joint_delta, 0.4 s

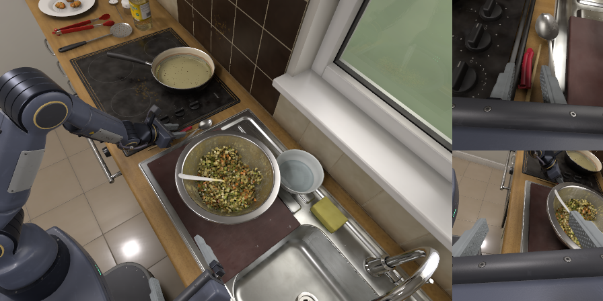R joints 7 1 0 118 47 67 43, 365 -102 238, 11 88 -47, 93 8 37, 110. L joints -12 43 -38 110 157 30 19, 596 332 21, 81 10 -58, 12 -99 0, 34. Torso joints 535. Camera 356 -211 798, 36 41 -84, 81 -58 7

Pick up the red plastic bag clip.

L504508500501502509499500
